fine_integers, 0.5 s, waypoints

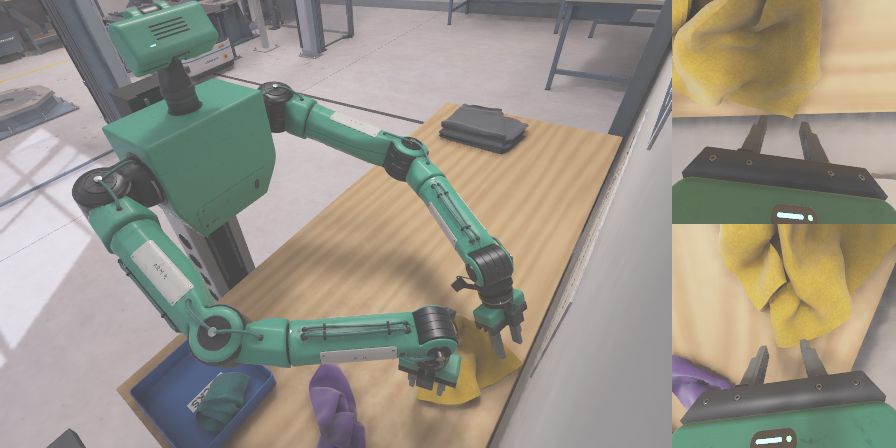R 744 -54 855, 0 1 -100, 96 28 0, 47. L 848 130 859, 42 -13 -90, 29 96 0, 47. Base. Camera 877 -398 1646, -52 54 -67, 78 62 -10
74365,-5374,85466,-18750,-25103,-55,4659,84798,13035,85870,3897,26604,-903,4692,0,0,0

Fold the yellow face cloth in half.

74728,-5110,81376,-19044,-24953,-120,4659,85363,12802,81901,4618,26443,-1088,4692,1,-10,1
